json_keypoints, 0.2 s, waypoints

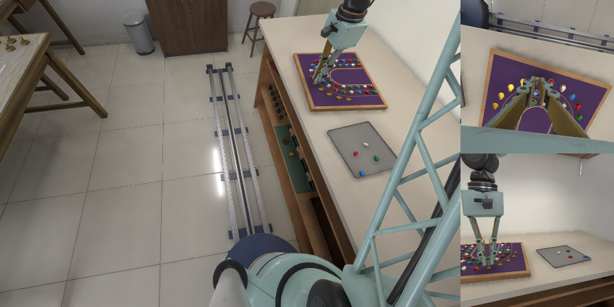R 846 240 63, 0 0 -100, 76 66 0, 11. Base. Camera 36 242 625, 41 23 -88, 50 -87 0
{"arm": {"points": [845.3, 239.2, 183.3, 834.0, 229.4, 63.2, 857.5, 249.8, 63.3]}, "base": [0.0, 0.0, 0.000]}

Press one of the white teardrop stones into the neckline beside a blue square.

{"arm": {"points": [845.7, 238.4, 173.7, 838.6, 232.2, 53.6, 853.7, 245.3, 53.7]}, "base": [-0.1, -0.1, 0.000]}
